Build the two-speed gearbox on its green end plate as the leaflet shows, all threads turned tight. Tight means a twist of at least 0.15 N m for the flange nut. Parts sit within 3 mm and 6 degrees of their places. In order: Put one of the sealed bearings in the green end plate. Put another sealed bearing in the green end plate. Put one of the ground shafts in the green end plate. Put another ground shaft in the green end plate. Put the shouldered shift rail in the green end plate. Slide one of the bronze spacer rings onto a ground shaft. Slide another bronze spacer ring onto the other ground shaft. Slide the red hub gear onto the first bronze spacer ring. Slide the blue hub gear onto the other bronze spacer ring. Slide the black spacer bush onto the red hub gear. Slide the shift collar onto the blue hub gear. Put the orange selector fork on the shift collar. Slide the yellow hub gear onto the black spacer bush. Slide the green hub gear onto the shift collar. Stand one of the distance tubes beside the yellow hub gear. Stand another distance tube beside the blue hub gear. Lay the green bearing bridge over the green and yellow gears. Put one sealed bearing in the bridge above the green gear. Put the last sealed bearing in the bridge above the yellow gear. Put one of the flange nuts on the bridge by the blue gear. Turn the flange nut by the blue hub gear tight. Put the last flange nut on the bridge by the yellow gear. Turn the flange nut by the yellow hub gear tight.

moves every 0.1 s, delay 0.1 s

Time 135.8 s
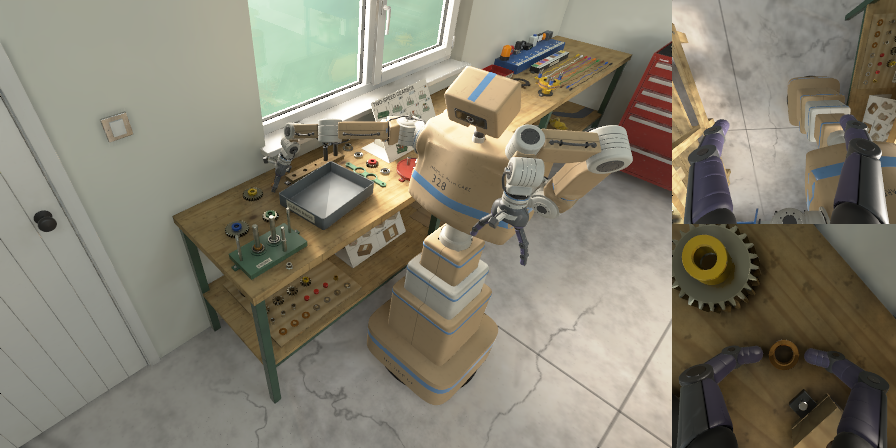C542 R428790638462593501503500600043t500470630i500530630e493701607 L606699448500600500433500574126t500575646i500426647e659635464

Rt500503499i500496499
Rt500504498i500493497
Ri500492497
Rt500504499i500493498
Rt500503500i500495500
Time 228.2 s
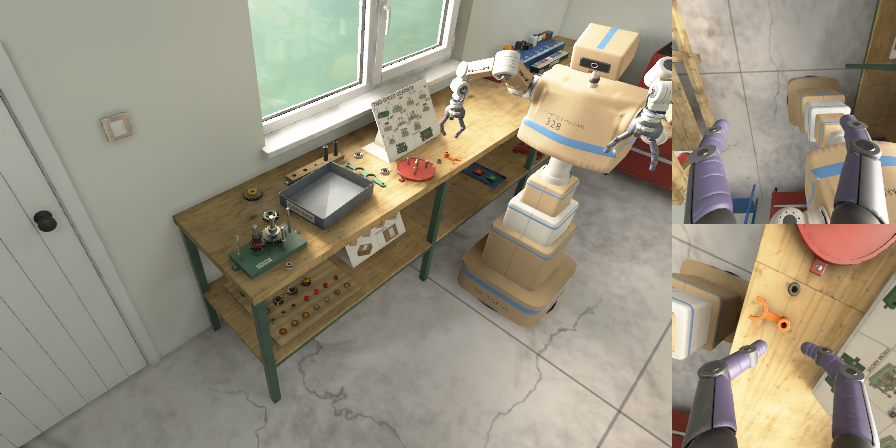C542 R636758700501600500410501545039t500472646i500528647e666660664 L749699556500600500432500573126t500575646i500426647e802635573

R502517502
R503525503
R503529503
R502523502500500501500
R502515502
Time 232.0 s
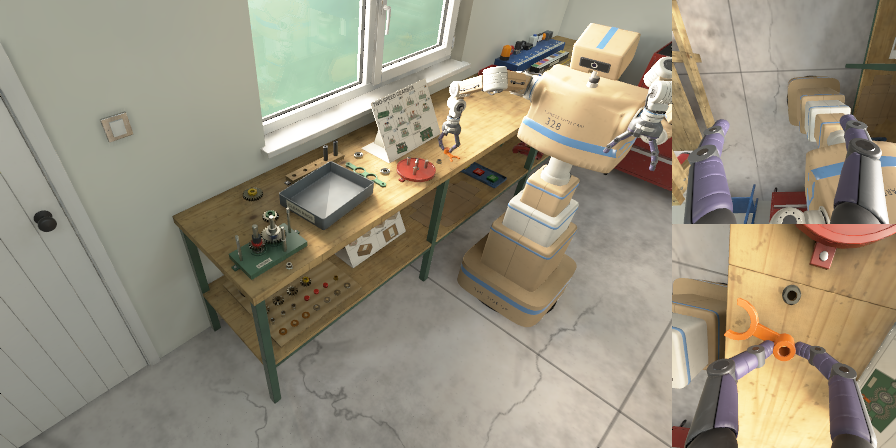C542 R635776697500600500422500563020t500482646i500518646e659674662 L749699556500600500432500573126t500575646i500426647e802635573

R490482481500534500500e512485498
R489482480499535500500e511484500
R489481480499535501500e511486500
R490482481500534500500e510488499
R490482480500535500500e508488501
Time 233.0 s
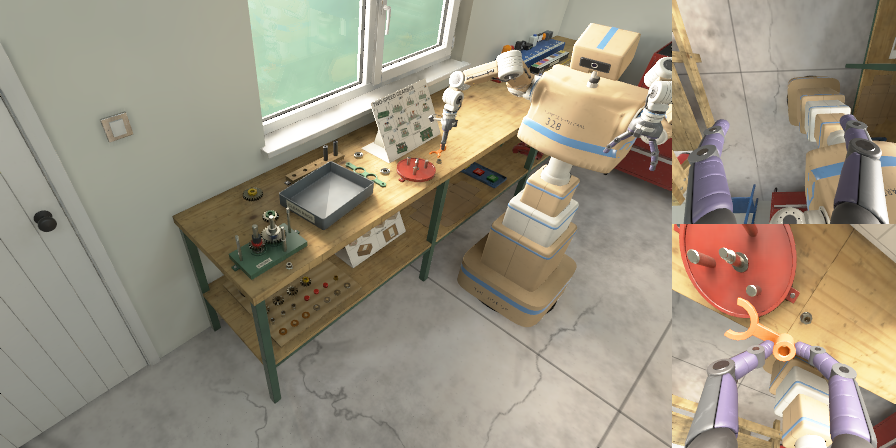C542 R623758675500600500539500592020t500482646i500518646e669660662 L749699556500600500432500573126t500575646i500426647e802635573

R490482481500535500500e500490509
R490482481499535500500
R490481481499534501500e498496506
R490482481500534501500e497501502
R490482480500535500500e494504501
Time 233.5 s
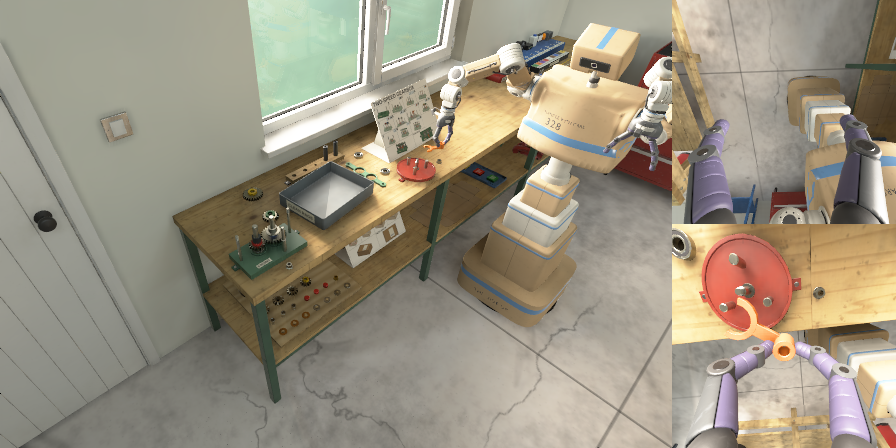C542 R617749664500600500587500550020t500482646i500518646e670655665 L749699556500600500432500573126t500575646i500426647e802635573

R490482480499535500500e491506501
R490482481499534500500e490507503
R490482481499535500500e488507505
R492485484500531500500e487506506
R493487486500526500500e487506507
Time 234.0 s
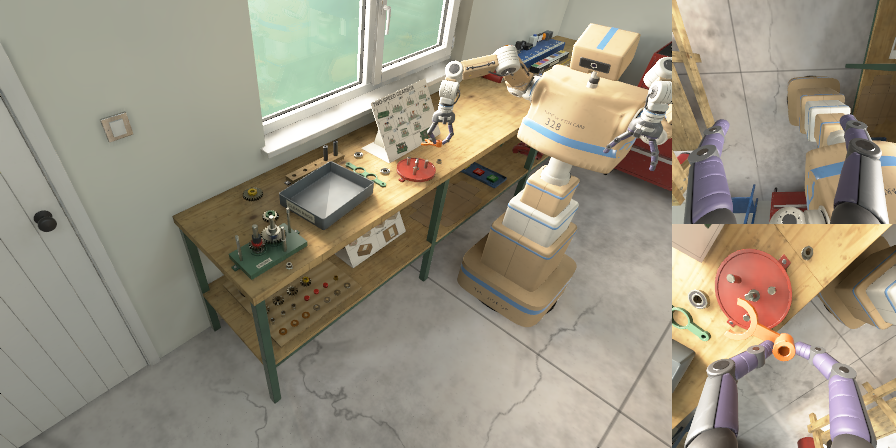C542 R611740653500600500599500487020t500482646i500518646e666657666 L749699556500600500432500573126t500575646i500426647e802635573

R495490490499519500500e489505507
R497493495499512500500e491504506
R500496498500506500500
hold
hold
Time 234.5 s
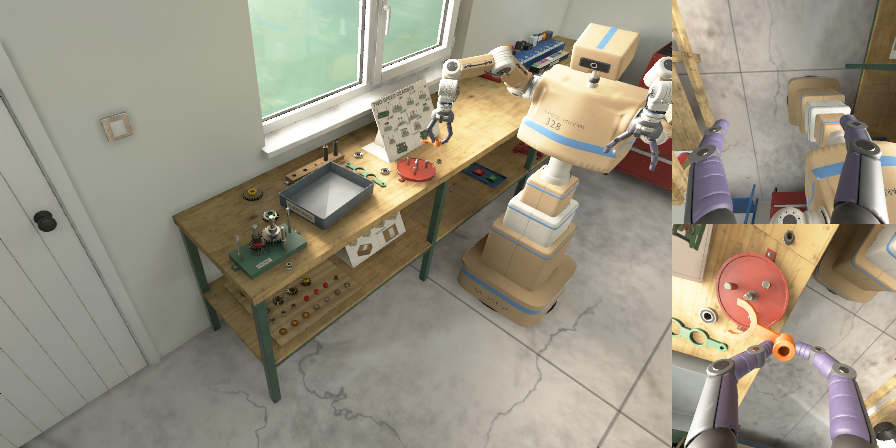C542 R609737649500600500593500462020t500482646i500518646e662659669 L749699556500600500432500573126t500575646i500426647e802635573

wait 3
R501498502
hold
hold
R502499501
hold
hold
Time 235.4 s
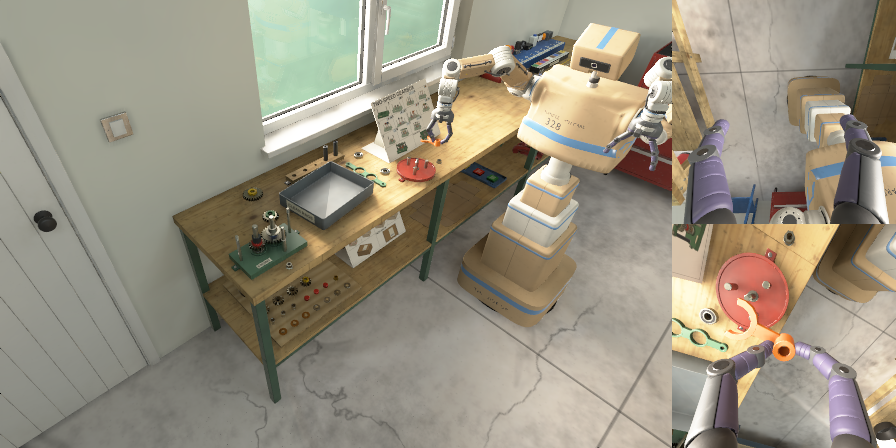C542 R609737649500600500593500463020t500482646i500518646e662659669 L749699556500600500432500573126t500575646i500426647e802635573

B501500500
B503500500
B506499500
B509499500
B511499500
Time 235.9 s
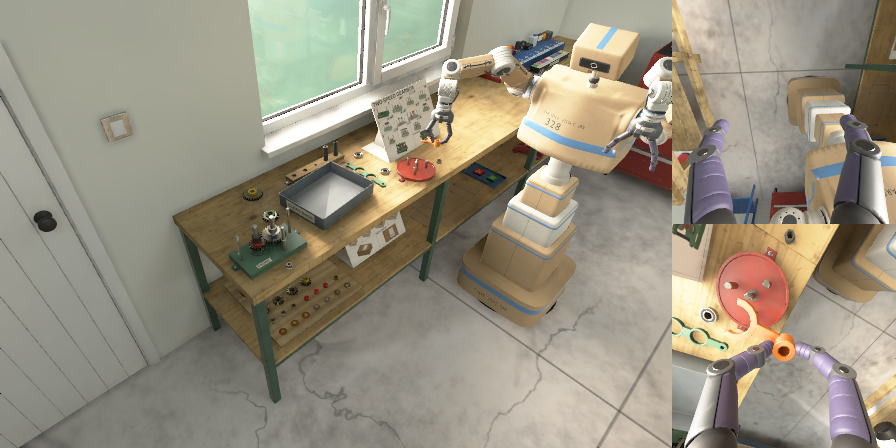C542 R608737649500600500593500463020t500482646i500518646e661659668 L748699555500600500432500573126t500575646i500426647e801635572

B514499500
B516499500
B518499500
B520498500
B523498500
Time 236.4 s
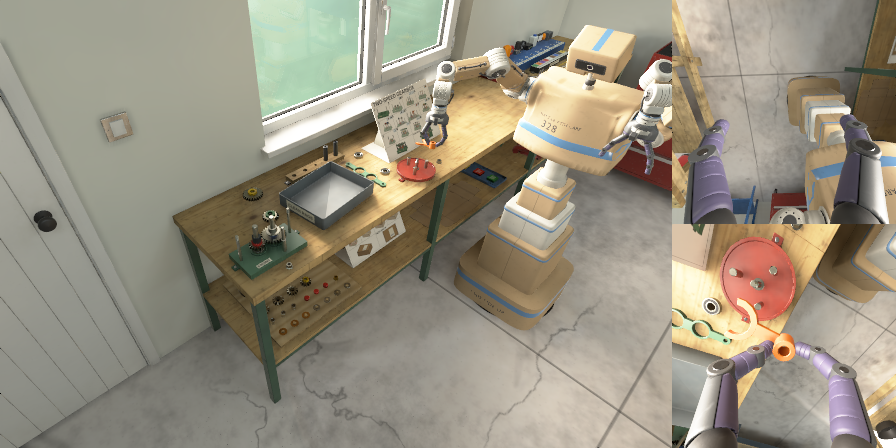C542 R602737643500600500593500463020t500482646i500518646e655659663 L742699550500600500432500573126t500575646i500426647e795635567

B525498500
B528497499
B529497499
B531497500
B533497500
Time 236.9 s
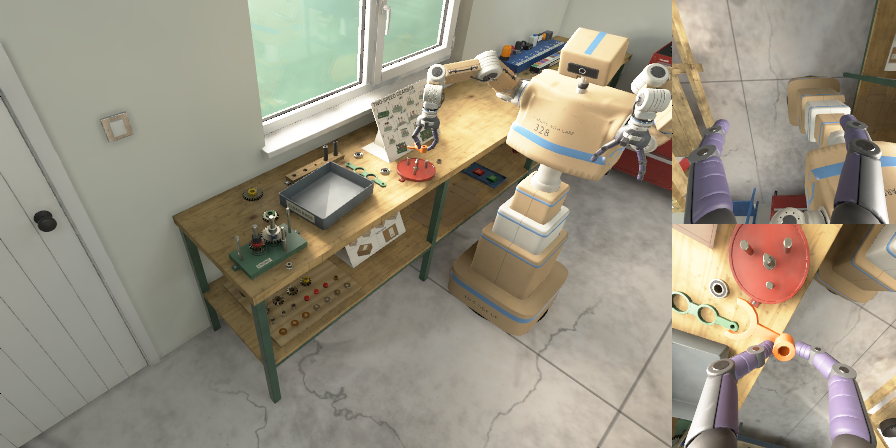C542 R590737635500600500593500462020t500482646i500518646e644659655 L730699541500600500432500573126t500575646i500426647e783635558

B535497500
B536497500
B539497500
B540497500
B541496500
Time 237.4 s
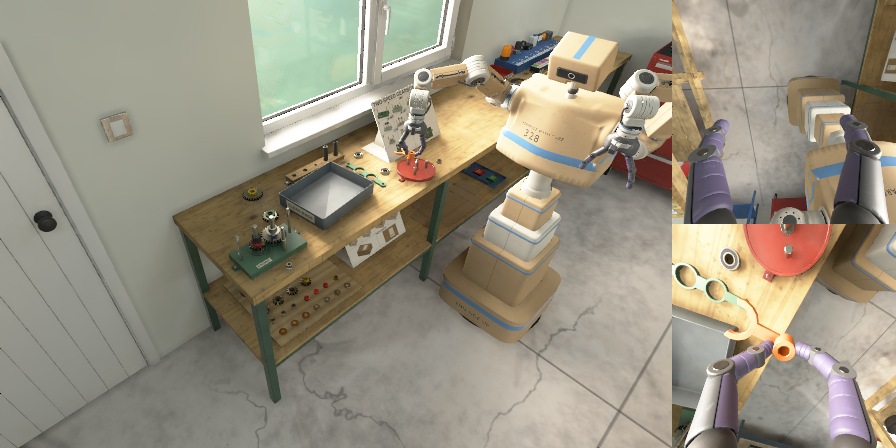C542 R575737623500600500593500462020t500482646i500518646e629659643 L715699529500600500432500573126t500575646i500426647e768635546

B542496500
B543496499
B545496499
B545496500
B547496500
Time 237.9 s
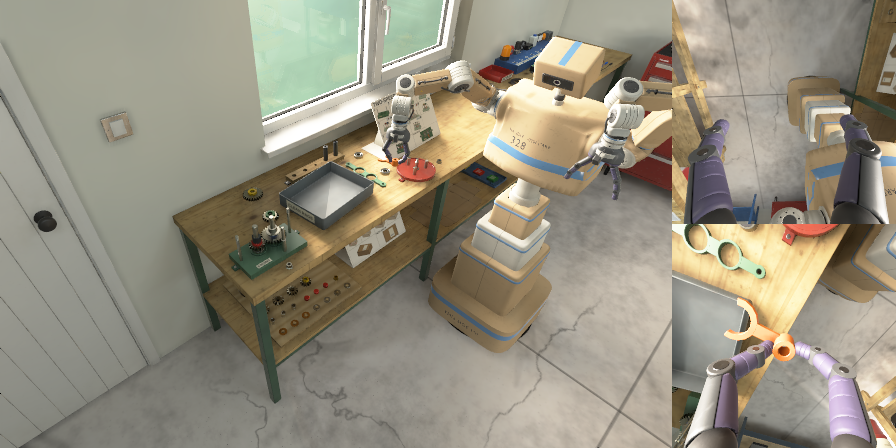C542 R556737609500600500593500462020t500482646i500518646e610659628 L696699515500600500432500573126t500575646i500426647e749635532

B547496500
B547496500
Ri500481493 B548496500
B548496499
B547496499
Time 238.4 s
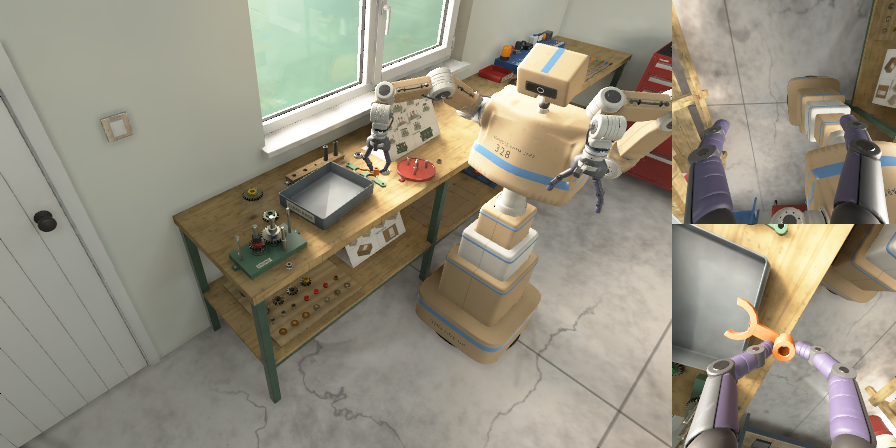C542 R536737593500600500593500462020t500482646i500518646e590659612 L676699499500600500432500573126t500575646i500426647e729635516

B548496500
B548496500
B549496500
B546496500
B547496500
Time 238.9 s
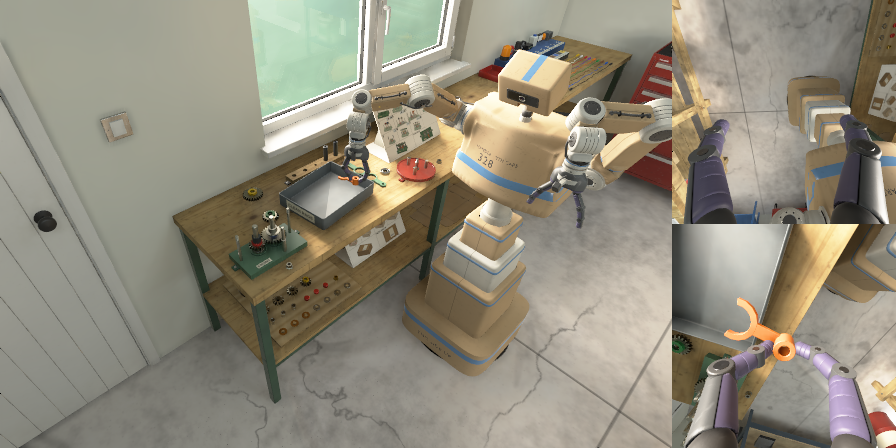C542 R515737576500600500593500462020t500482646i500519646e569659596 L655699482500600500432500573126t500575646i500426647e708635499

B546496499
B546496499
B546496500
B544496500
B542496500
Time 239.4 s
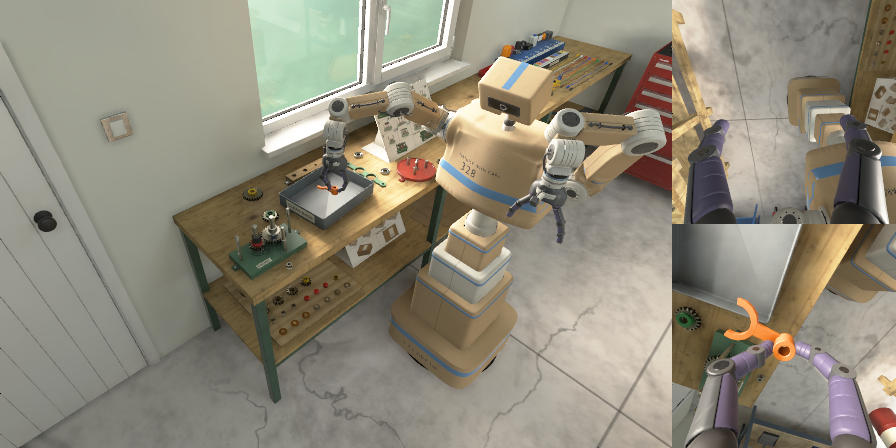C542 R495737561500600500593500462020t500482646i500519646e549659580 L635699467500600500432500573126t500575646i500426647e688635483

B541496500
B539497500
B539497500
B538497500
B535497499
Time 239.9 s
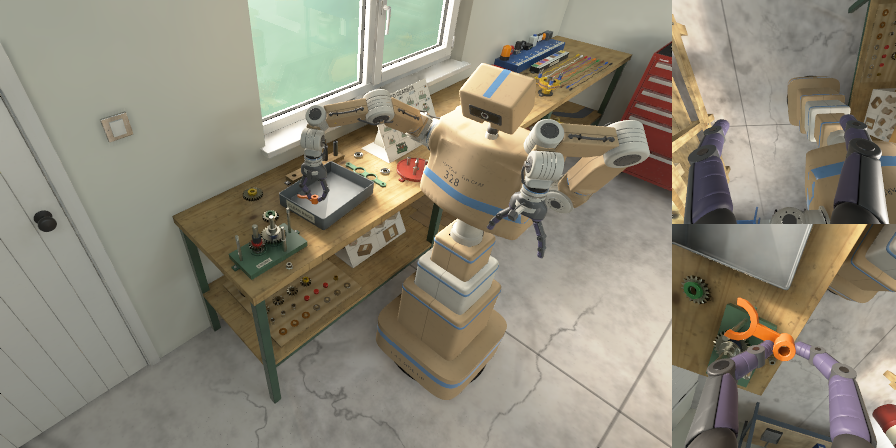C542 R478737548500600500593500462020t500482646i500519646e532658567 L617699453500600500432500573126t500575646i500426647e670635470

B533497499
B531497500
B529497500
B527498500
B525498500
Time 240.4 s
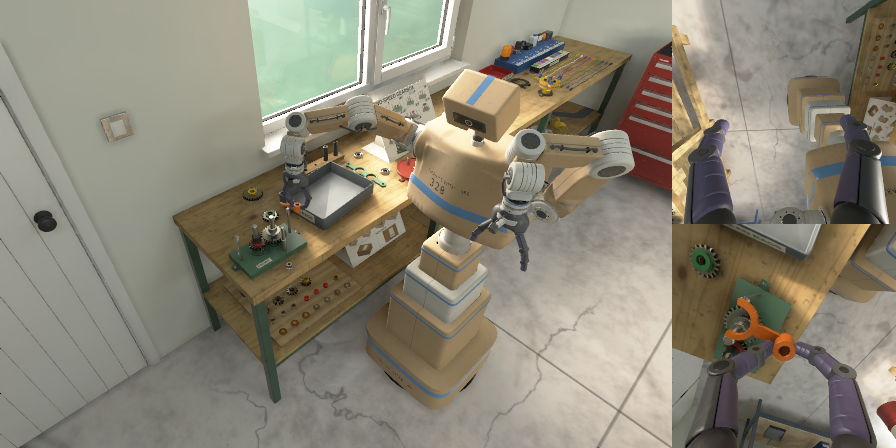C542 R463737537500600500592500462020t500482646i500519646e517658556 L603699442500600500432500574126t500575646i500426647e656635459

B523498500
B520498500
B518498500
B516499500
B514499500
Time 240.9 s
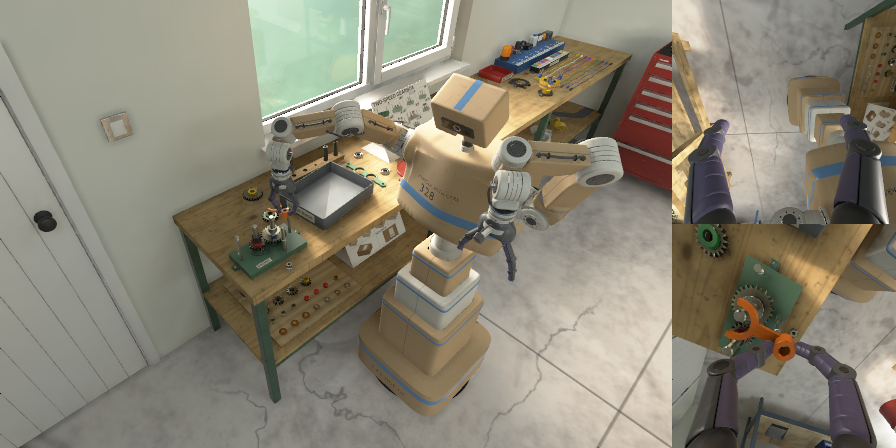C542 R453737529500600500592500462020t500482646i500519646e508658549 L593699435500600500432500574126t500575646i500426647e646635451

B511499500
B508499500
B506500500
B504500500
hold
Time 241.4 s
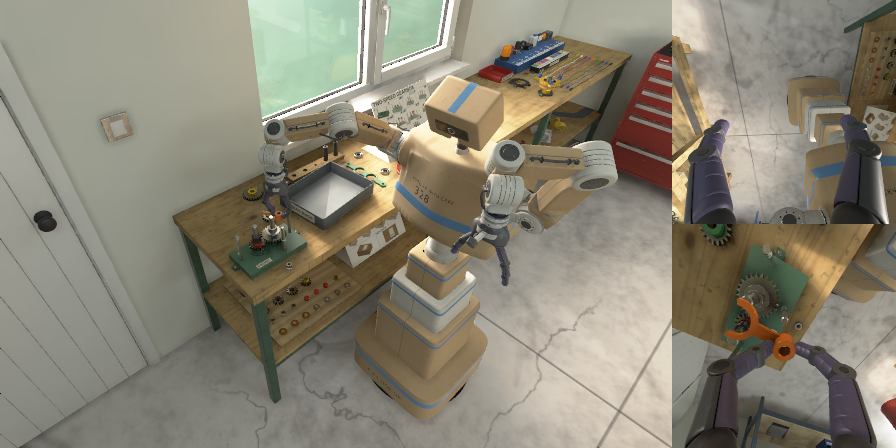C542 R449737526500600500592500462020t500482646i500519646e503658545 L588699431500600500432500574126t500575646i500426647e642635448

hold
hold
hold
hold
R502505503
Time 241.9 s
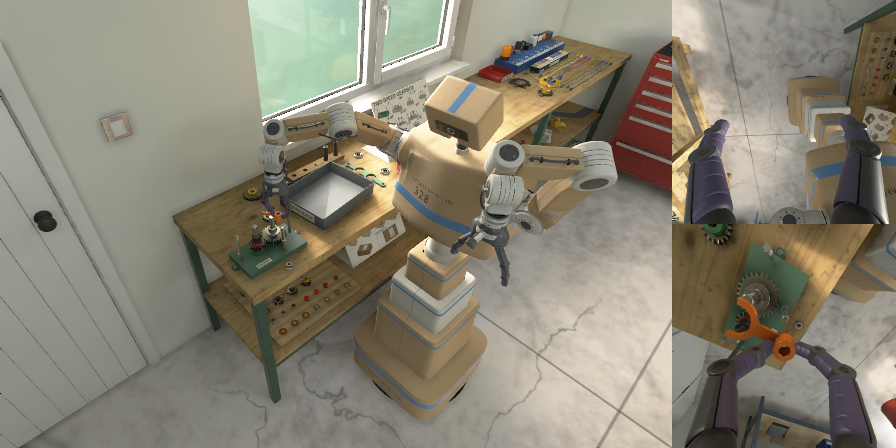C542 R449737525500600500592500462020t500482646i500519646e503659545 L588699431500600500432500574126t500575646i500426647e641635447

R504511504
R504511504
R503508504
R502505503
R502503501
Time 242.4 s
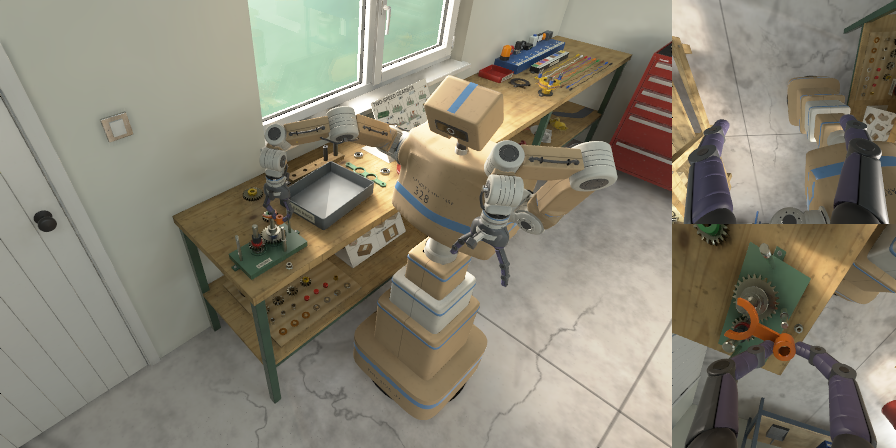C542 R449742527500600500592500462020t500482646i500519646e504660542 L588699431500600500432500574126t500575646i500426647e641635447

hold
hold
hold
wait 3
R502502504501499500500
R503505506503498499500
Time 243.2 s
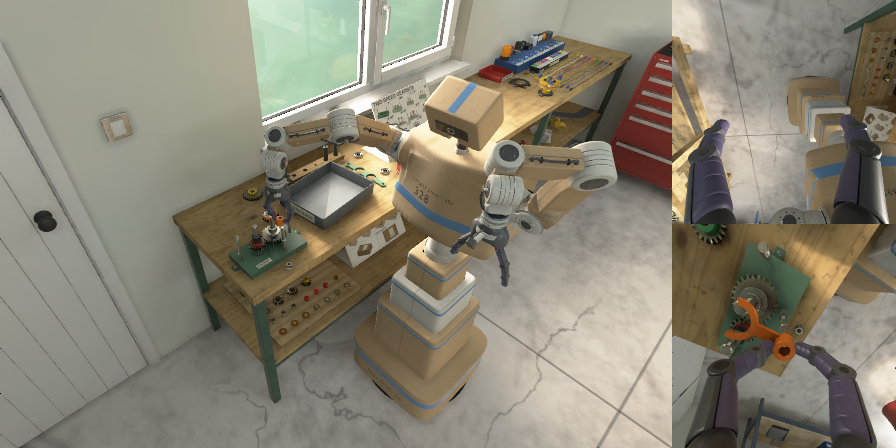C542 R450743527500600500592500462020t500482646i500519646e504661541 L588699431500600500432500574126t500575646i500426647e641635447

R503509506504498499500
R503511505503498500500
R503510504502499500500
R502508502
R501508502
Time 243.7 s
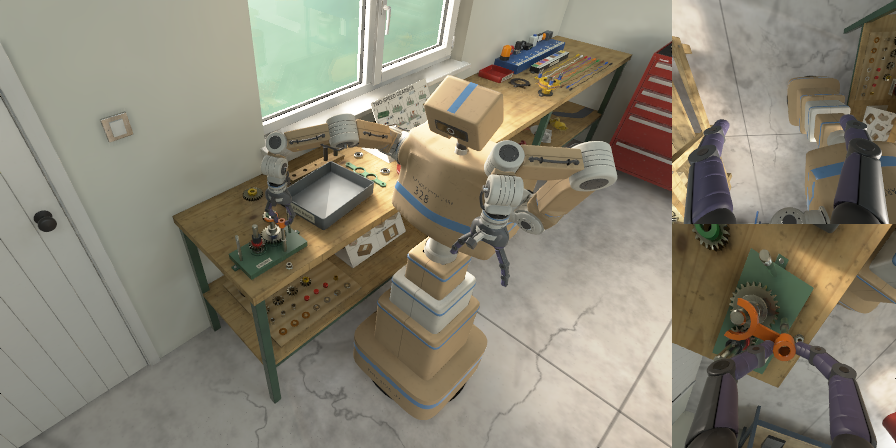C542 R451748529501600505594501465020t500482646i500519646e504664539 L588699431500600500432500574126t500575646i500426647e641635447

R501509501
R501512501
R502514501
R501512501
R501509501
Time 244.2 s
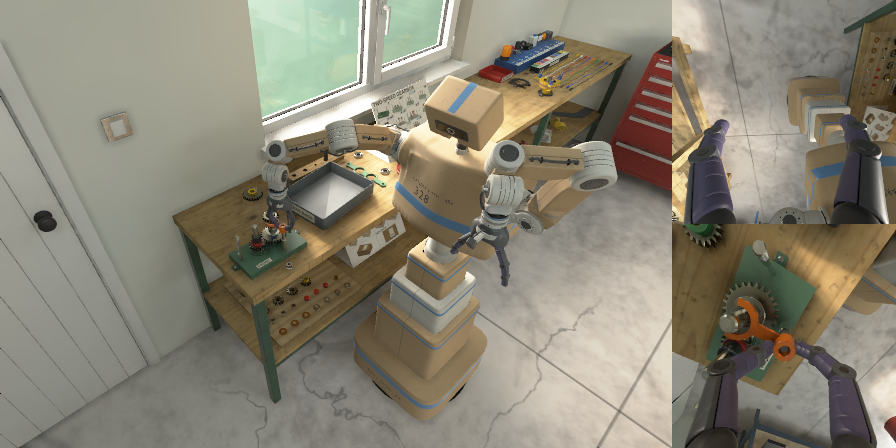C542 R451755529501600505594501465020t500482646i500519646e503668537 L588699431500600500432500574126t500575646i500426647e641635447

R501505501
R501502501
hold
hold
hold
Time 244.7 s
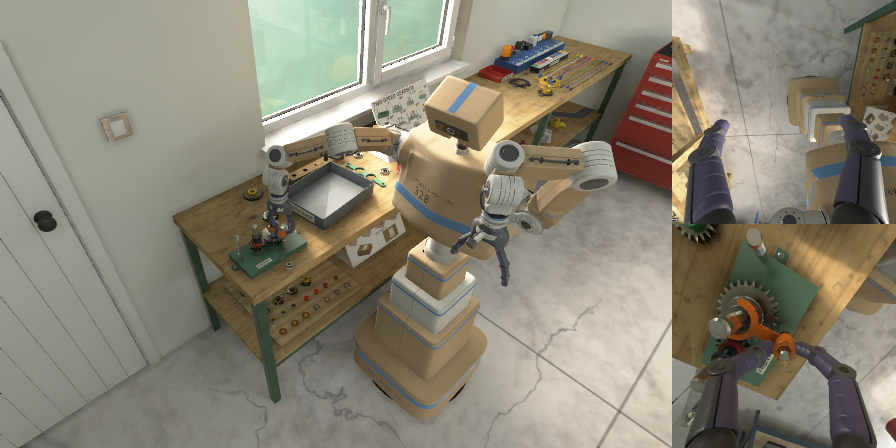C542 R451759529501600505594501465020t500482646i500519646e503670536 L588699431500600500432500574126t500575646i500426647e641635447

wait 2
R502501500
R502503500
R502504500
R501504500
R501505501
R501506501
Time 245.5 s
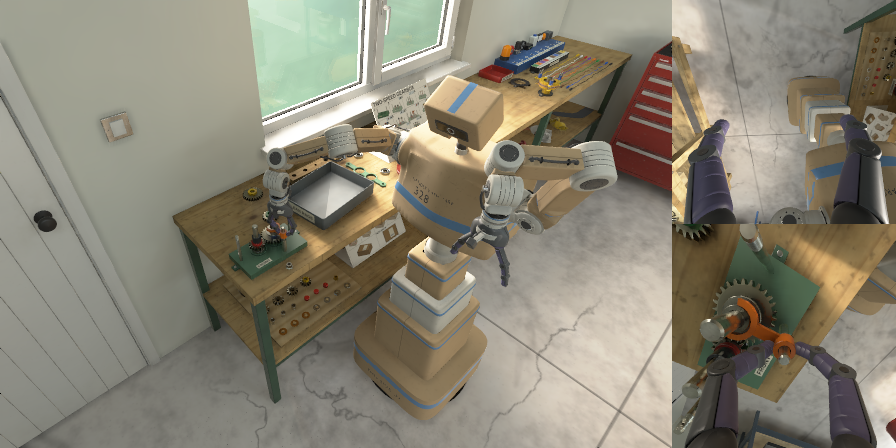C542 R451761529501600505594501465020t500482646i500519646e502671535 L588699431500600500432500574126t500575646i500426647e641635447

R501505501
R501503501
hold
hold
hold
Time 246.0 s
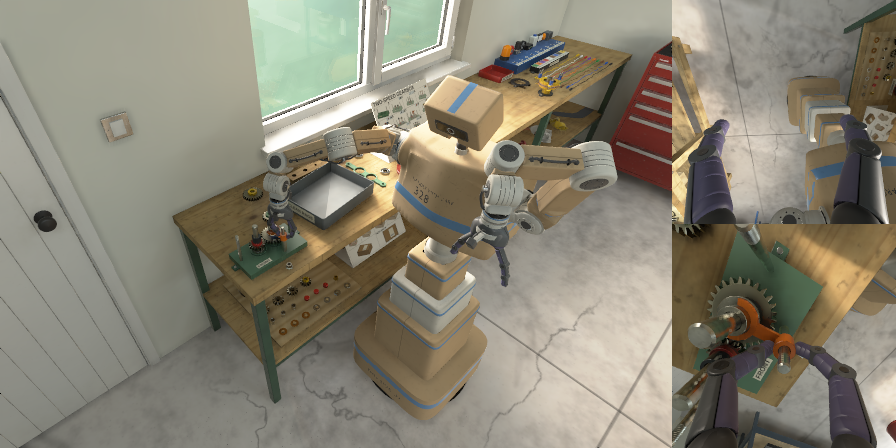C542 R451764529501600505594501465020t500482646i500519646e502673535 L588699431500600500432500574126t500575646i500426647e641635447

hold
hold
R501498500
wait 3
Rt500507497i500490497
Rt500501500i500499500
Rt500498500i500502500
Rt500496500i500504500
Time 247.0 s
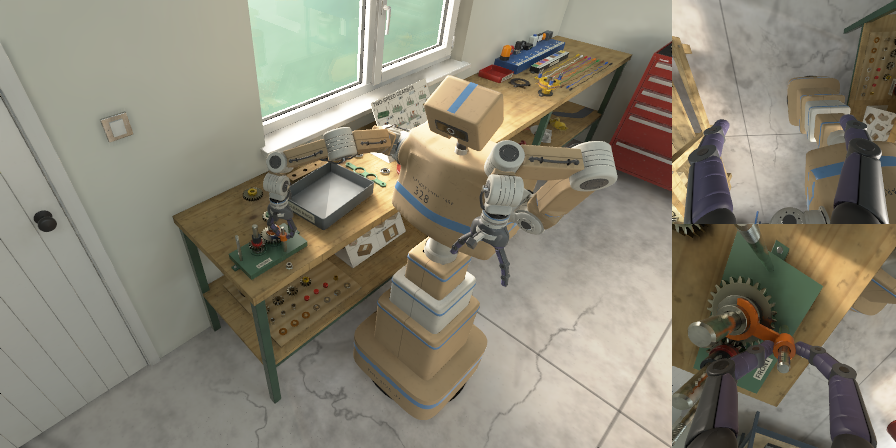C542 R451764529501600505594501465021t500481646i500519646e502673535 L588699431500600500432500574126t500575646i500426647e641635447

Rt500496500i500504500
Rt500497500
Rt500498500
Rt500498500
Ri500501500
hold
Ri500501500
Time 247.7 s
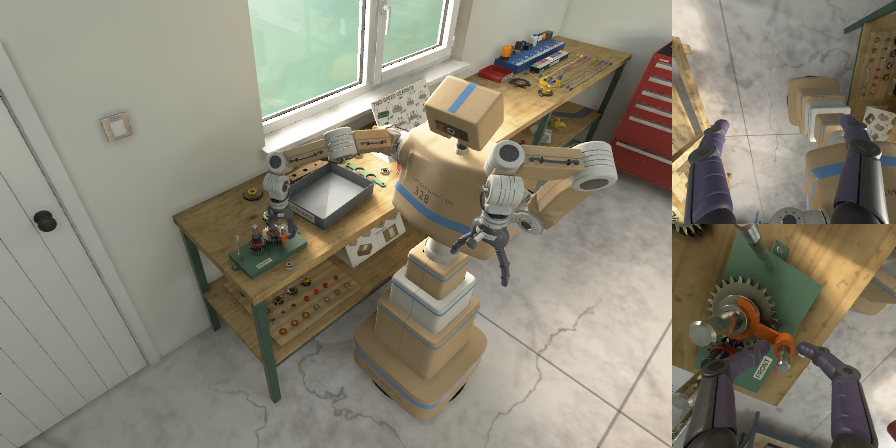C542 R451764529501600505594501465033t500475646i500524647e502673535 L588699431500600500432500574126t500575646i500426647e641635447

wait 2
R501491501t500488500i500512500
R501481501t500476500i500524500
R501470501t500468500i500532500
R501464502500499500500
R499468507500497500500
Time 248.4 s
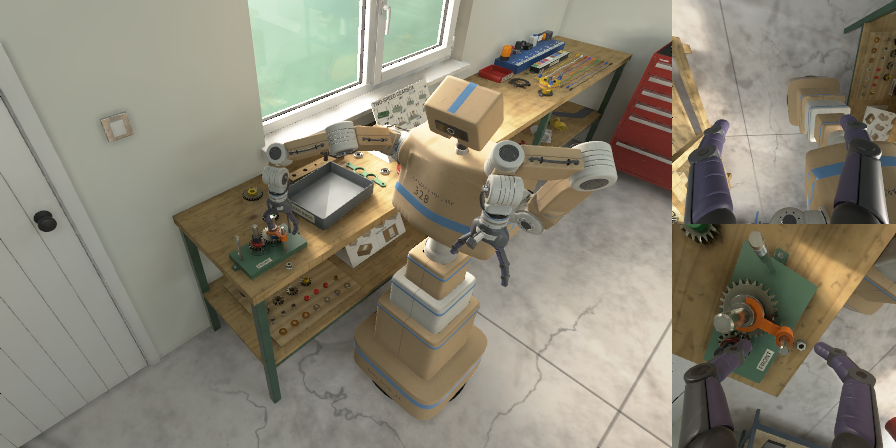C542 R451754529501600505594501465084t500448647i500549647e503669536 L588699431500600500432500574126t500575646i500426647e641635447

R496476512500494501500
R492485521500488502500
R488491530500483503500
R485494536501479504500
R483495539501477504500
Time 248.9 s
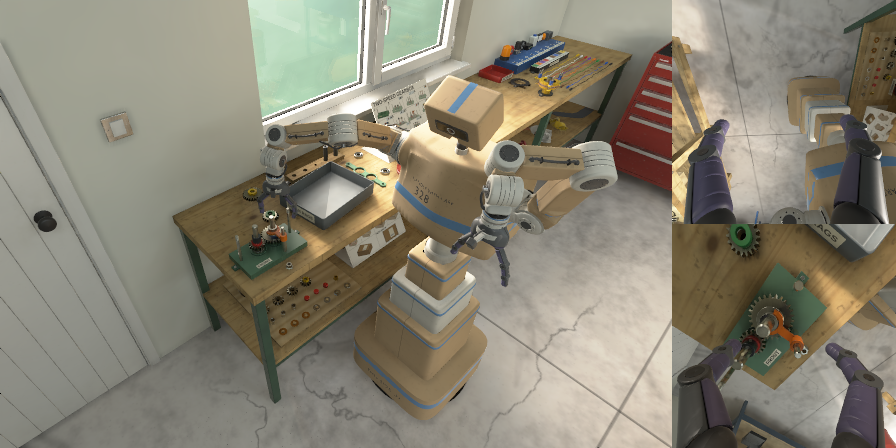C542 R446745540496600505599505485100t500441646i500558647e504663540 L588699431500600500432500574126t500575646i500426647e641635447

R483498540501477504500
R484501540502477505500
R484507538503477505500
R484512538503477505500
R484515538503478505500
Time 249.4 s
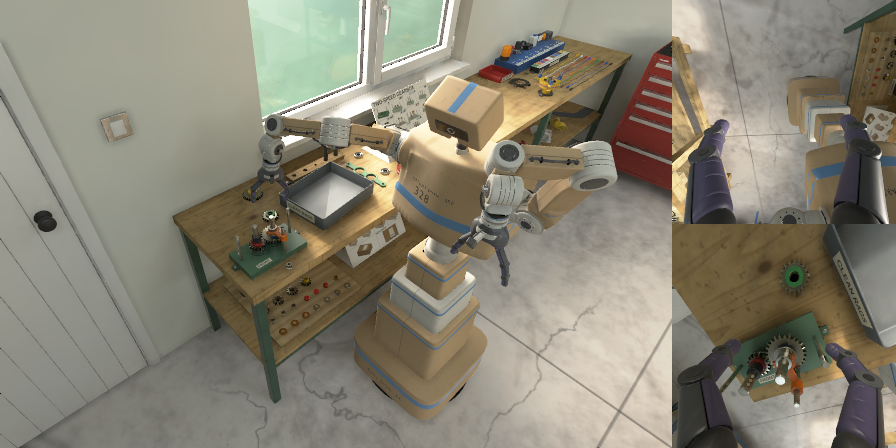C542 R436747561486599504595512529100t500441646i500558647e498667543 L588699431500600500432500574126t500575646i500426647e641635447

R484515538504478505500
R484515537505478505500
R484516537505478505500
R484516537505478505500
R484515537505478505500
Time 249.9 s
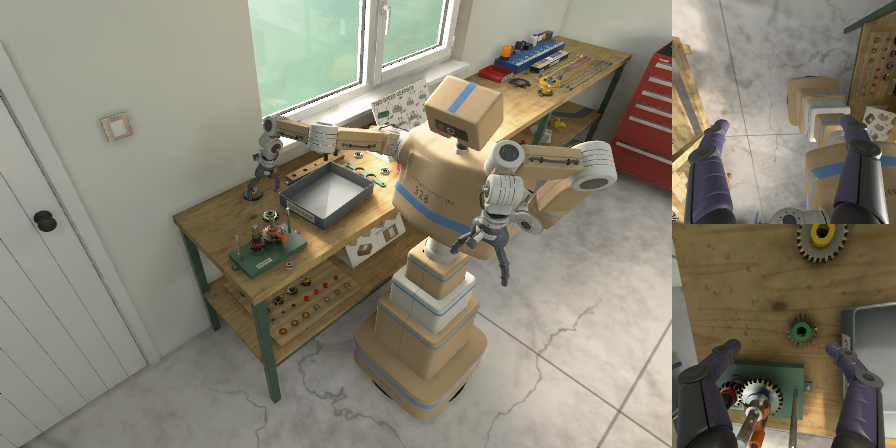C542 R426756581476597503574516566100t500441646i500558647e488676550 L588699431500600500432500574126t500575646i500426647e641635447

R484515538506478505500
R485515538506479505500
R485515537506480505500
R485515536507479506500
R485514536507479506500
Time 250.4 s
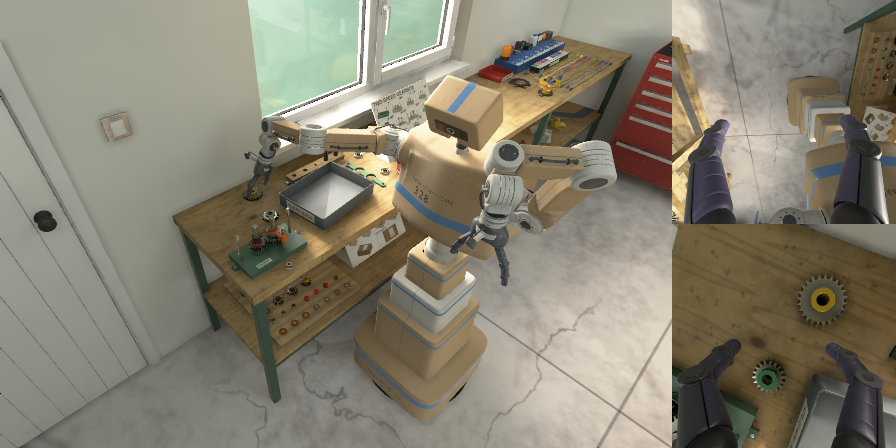C542 R416766602467594502540512591100t500441646i500558647e479686565 L588699431500600500432500574126t500575646i500426647e641635447

R485514536507480505500
R488512530506483504500
R490509525506486504500
R494505516504491504500
R497503510503494503500
